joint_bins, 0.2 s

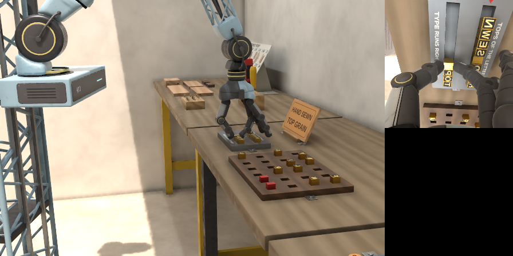R joints -15 41 2 114 -4 25 4, 624 170 28, 0 0 -100, 96 28 0, 15, tips 0 -21 176, 30 99 175, 0 17 178, -30 100 175. Torso joints 555. Camera 630 -1322 402, -10 97 -23, 99 9 -3

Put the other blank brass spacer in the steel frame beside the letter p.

128 128 128 128 128 128 128 3 128 124 129 128 128 128 128 134 130 128 128 128 128
